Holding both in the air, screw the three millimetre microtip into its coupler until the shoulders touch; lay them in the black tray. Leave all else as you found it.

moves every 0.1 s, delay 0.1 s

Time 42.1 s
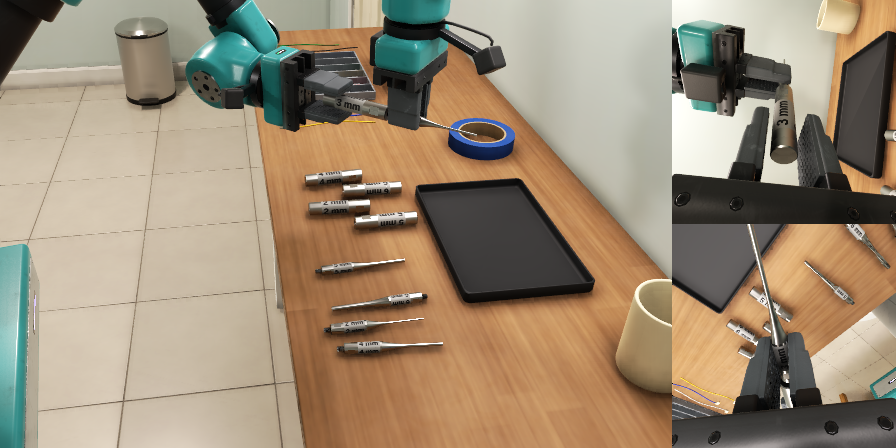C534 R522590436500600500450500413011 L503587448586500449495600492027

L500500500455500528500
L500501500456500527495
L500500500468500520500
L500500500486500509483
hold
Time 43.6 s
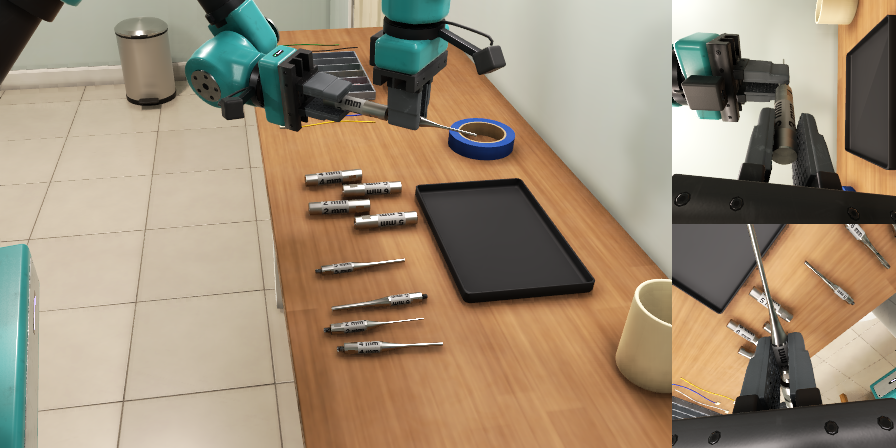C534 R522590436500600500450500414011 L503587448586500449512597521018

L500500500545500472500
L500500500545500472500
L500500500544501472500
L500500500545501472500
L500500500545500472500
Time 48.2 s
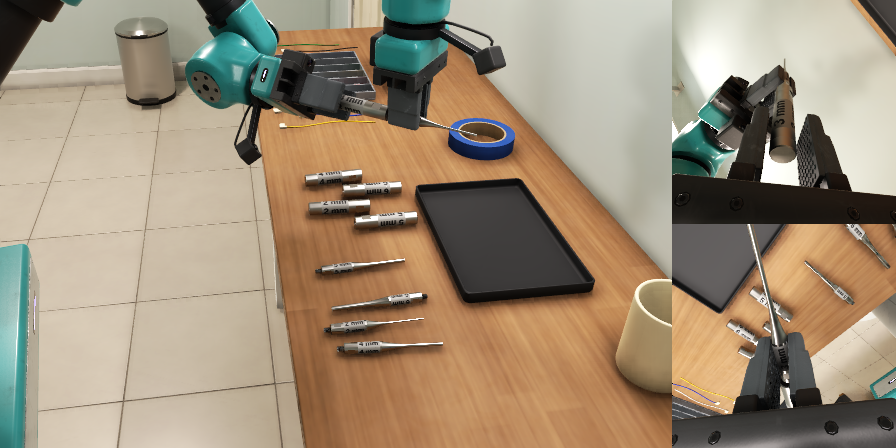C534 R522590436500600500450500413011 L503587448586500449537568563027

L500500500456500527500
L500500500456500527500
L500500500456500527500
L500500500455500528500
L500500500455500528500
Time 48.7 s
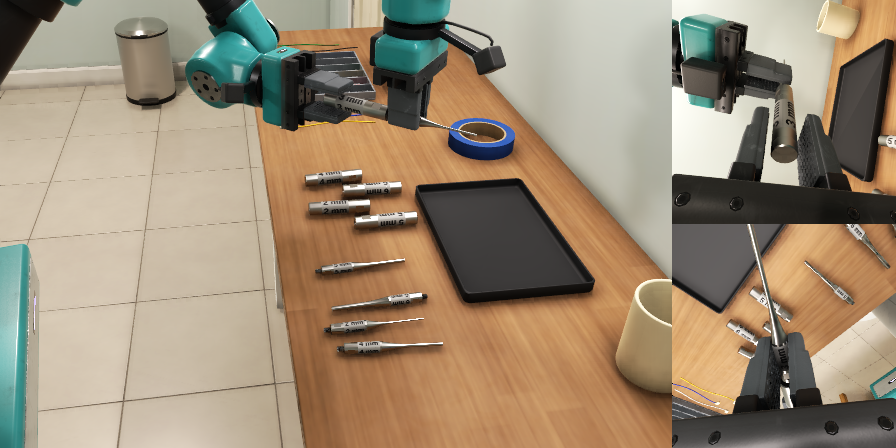C534 R522590436500600500450500413011 L503587448586500449492599486027

L500500500456500528500
L500500500459500525495
L500500500475500515500
L500500500491500506488
hold
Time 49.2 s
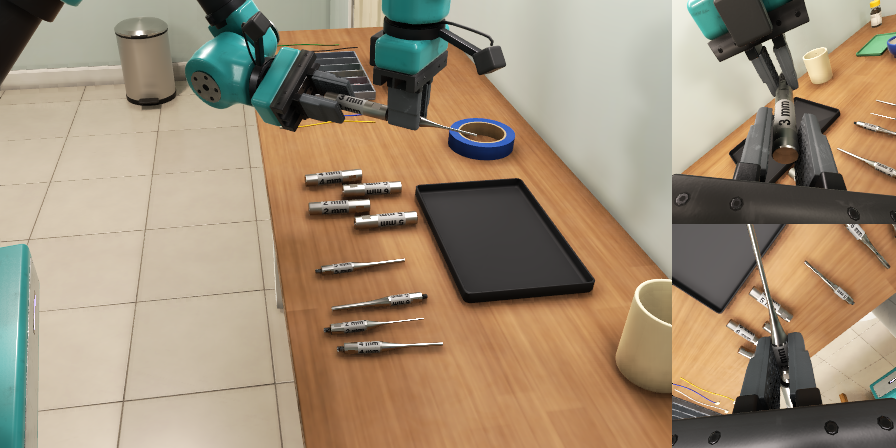C534 R522590436500600500450500413011 L503587448586500449457553427022

L500500500505500497500
L501500500522500486500
L501500500537500477492
L500500500544500473500
L500500500545500472500
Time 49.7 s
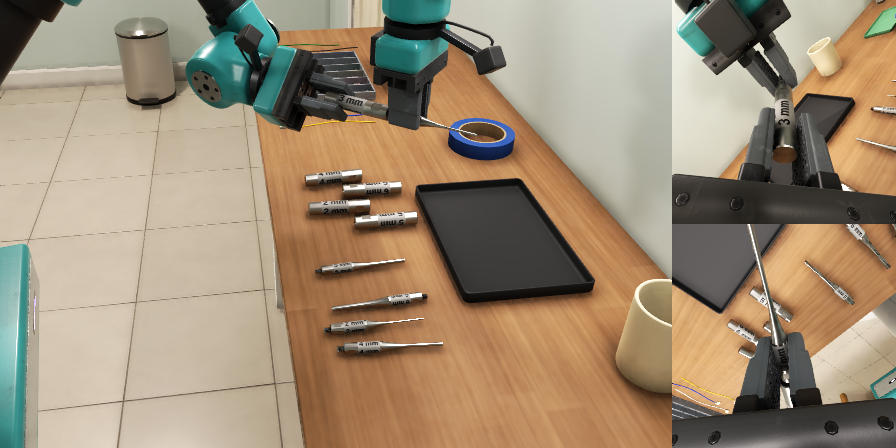C534 R522590436500600500450500414011 L503587448586500449468578446018

L500500500545500472500
L500500500544500472500
L500499500544500472500
L500500500544500472500
L500500500545500472500
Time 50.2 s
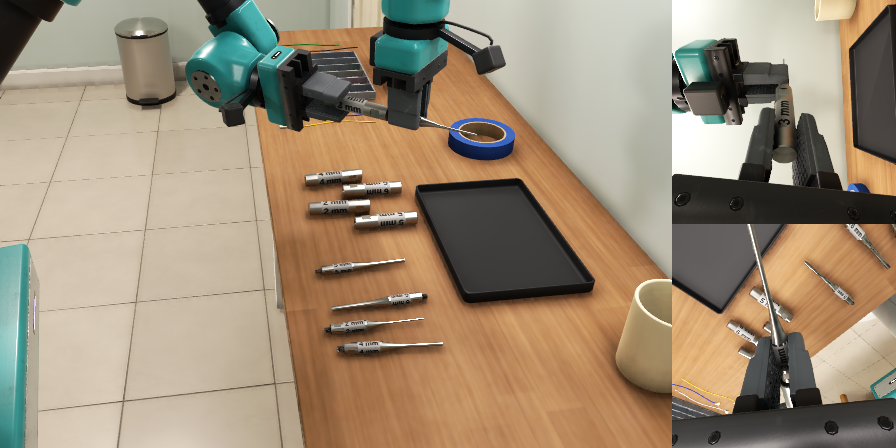C534 R522590436500600500450500414011 L503587448586500449516595527018

L500500500545500472500
L500500500545500472500
L500500500544500472500
L500500500544501472500
L500500500544501473500
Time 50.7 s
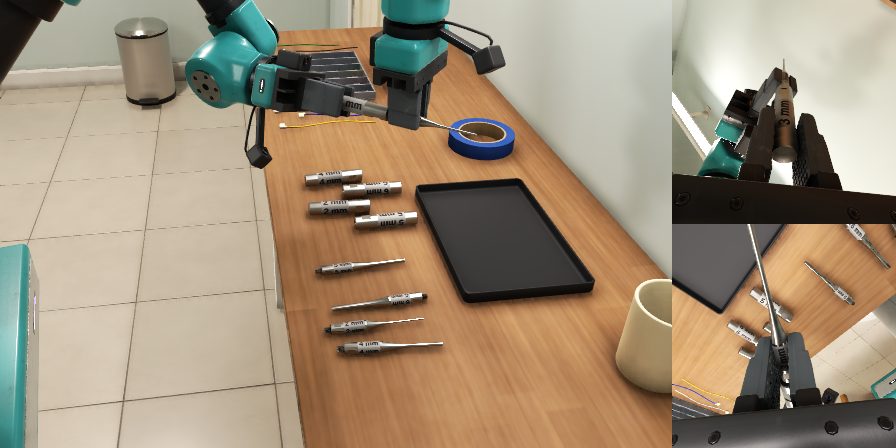C534 R522590436500600500450500414011 L503587448586500450548526584018

L501500500545500472500
L500500500545500472500
L500500500545500472500
L500500500545500472500
L501500500545501472500
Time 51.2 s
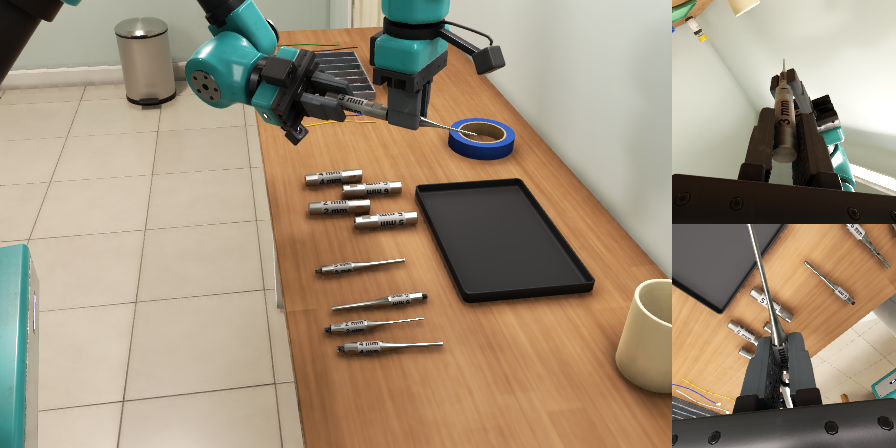C534 R522590436500600500449500414011 L503587448586500450538434565018

L501500500545501472500
L500500500544500473500
L500500500545500472500
L501500500545500472500
L501500500545500472500
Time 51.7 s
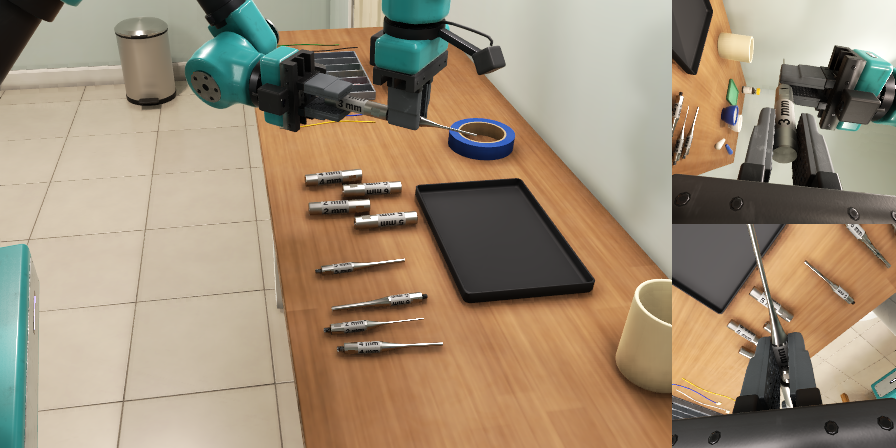C534 R522590436500600500449500414011 L503587448586500450493401488018

L500500500545500473500
L500500500545500473500
L501500500543500473500
L501500500530500482500
L500499500512500493500
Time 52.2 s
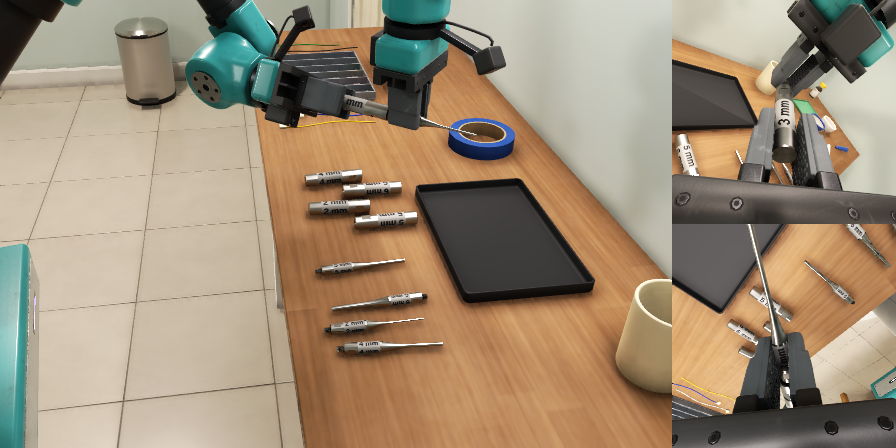C534 R522590436500600500449500414011 L503587448586500450455456422018

hold
hold
L500500500499500500510
L500500501496500503509
L500500501480501512500
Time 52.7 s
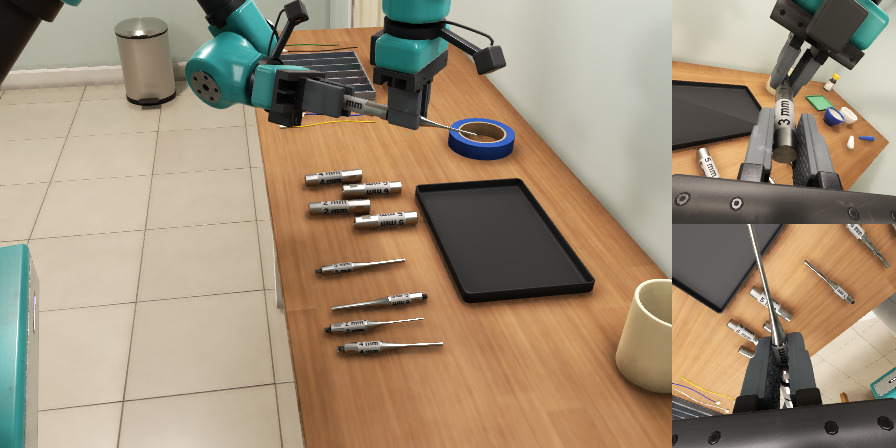C534 R522590436500600500450500414011 L503587448586500450453466419023

L500500500464500522500
L500500500456500527500
L500500499455500527500
L500500500456500527500
L500500500455500528500
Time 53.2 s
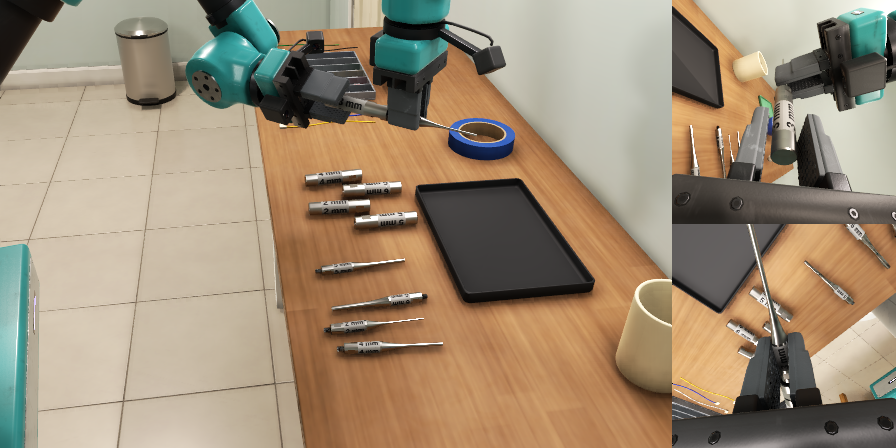C534 R522590436500600500450500413011 L503587448586500450479409465027

L500500500455500528500
L500500500456500527500
L500500500456500527500
L500500500455500527500
L500500500455500527500
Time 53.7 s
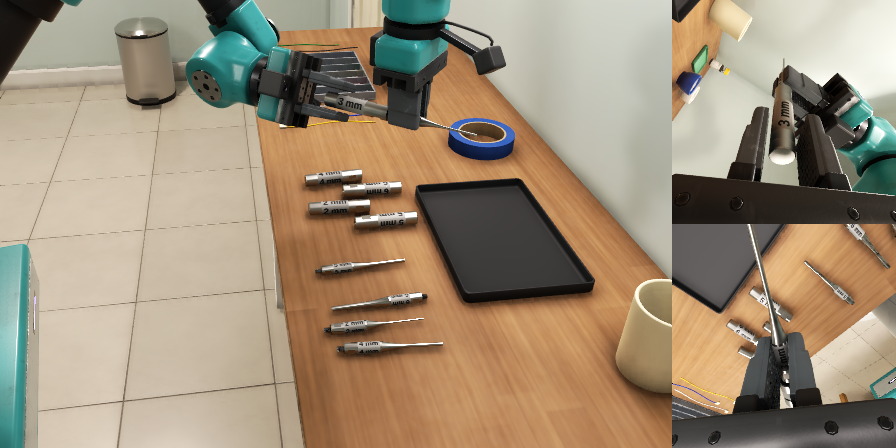C534 R522590436500600500450500413011 L503587448586500449527416547027

L500500500456500527500
L500500500456500528500
L500500500456500528500
L500500500455500528500
L500500500455500527500
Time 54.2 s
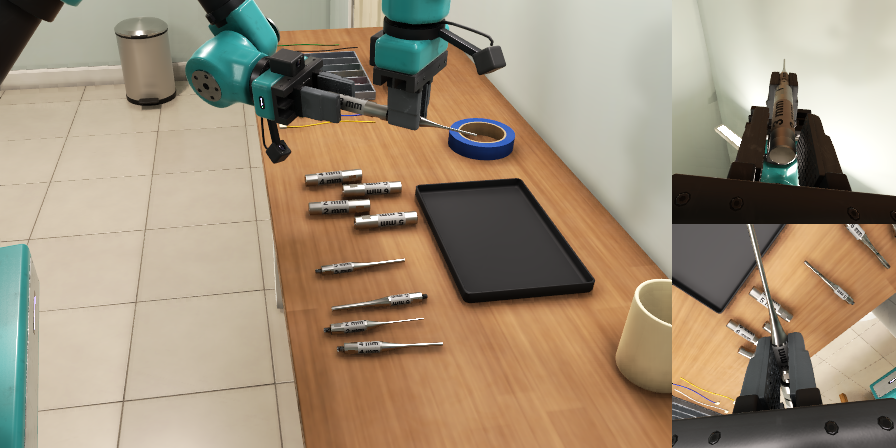C534 R522590436500600500450500413011 L503587448586500449551498586027

L500500500455500527500
L500500500455500527500
L500500500455500528500
L500500500456500528500
L500500500456500527500
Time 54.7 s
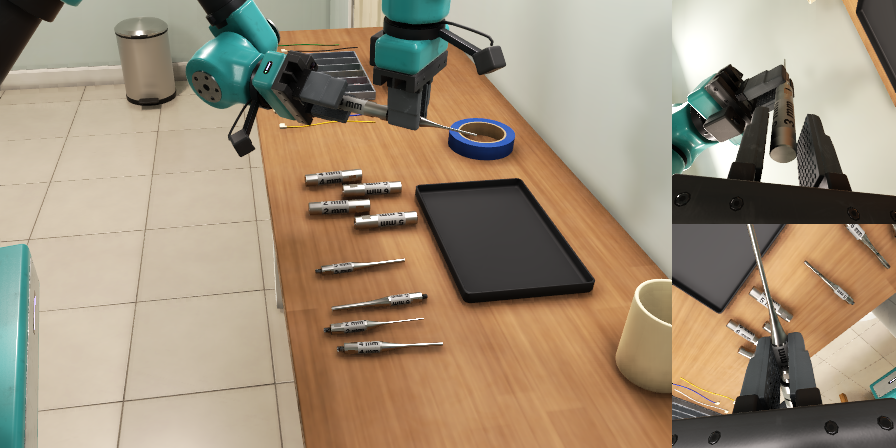C534 R522590436500600500450500413011 L503587448586500449529582549027

L500500500455500528500
L500500500456500528500
L500500500455500528500
L500500500456500527500
L500500500456500527500
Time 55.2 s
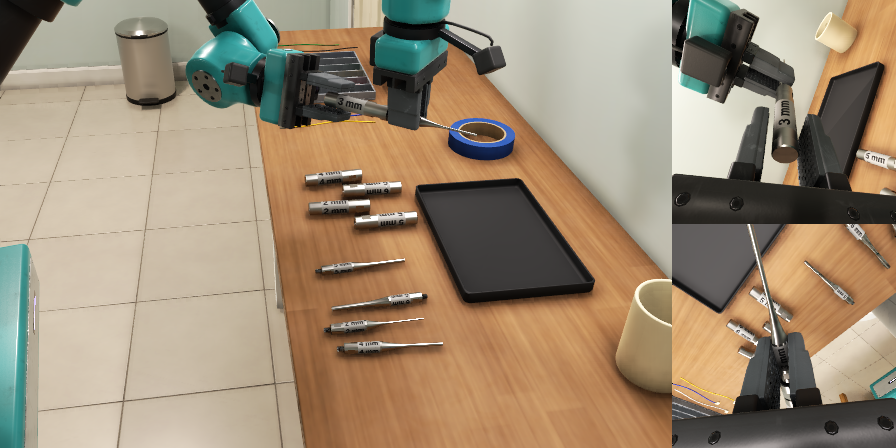C534 R522590436500600500450500413011 L503587448586500449481593468027

L500500500456500527495
L500500500468500520500
L500500500485500510487
hold
L500500500502500499500
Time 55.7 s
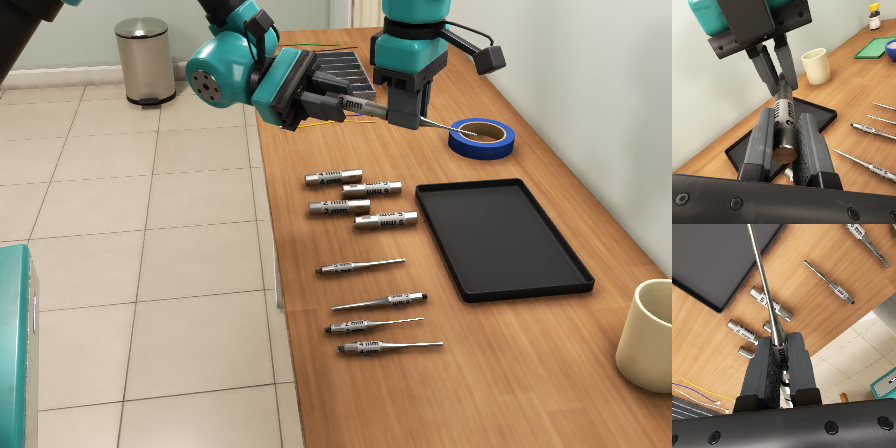C534 R522590436500600500450500414011 L503587448586500449456551426019

L500500500515500490500
L500500500532500480492
L500500500541500475500
L500500500544500473500
L501500500544500473500
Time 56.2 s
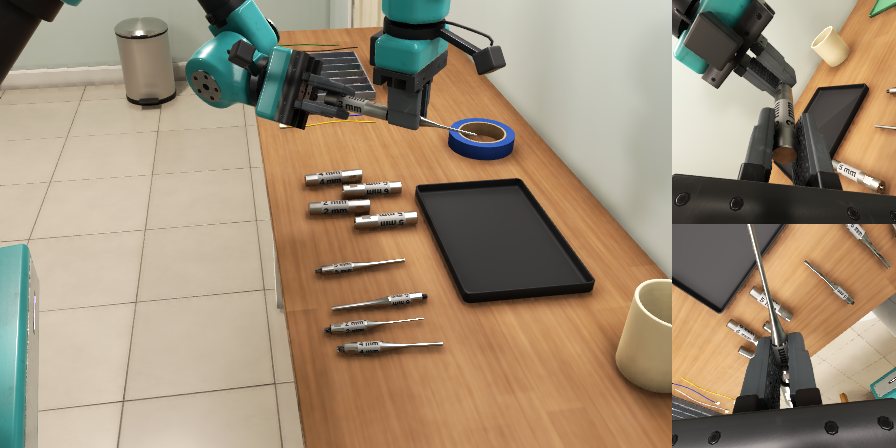C534 R522590436500600500450500414011 L503587448586500449477589462018

L500500500544500472500
L500500500544500472500
L500500500544500473500
L500500500544500473500
L500500500544500472500
